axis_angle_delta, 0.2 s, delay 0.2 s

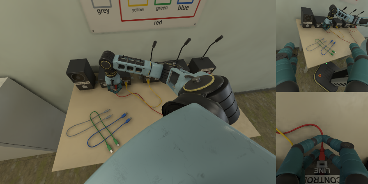R 469 -217 45, -4 4 -100, 58 81 0, 0, tips 18 -4 130, 19 5 131, -19 12 131, -19 -12 131. L 326 296 361, 31 -81 -49, -81 -49 31, 112, tips 19 66 131, 19 -66 131, -19 -66 131, -19 66 131. Base. Head -45 56. Camera 102 -49 578, 39 -40 -83, -71 -71 0

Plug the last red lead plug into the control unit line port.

right position: 1.0 -0.7 0.0; rotation: -0.05 -0.99 0.11 0.1; thumb: 0.0 2.9 -2.1; index: 0.0 -4.0 -3.5; middle: 0.0 -4.1 -3.2; ring: 0.0 4.1 -3.3
left position: 0.0 0.0 0.0; rotation: 0.48 -0.87 -0.07 0.1
base: 0.0 0.0 0.0
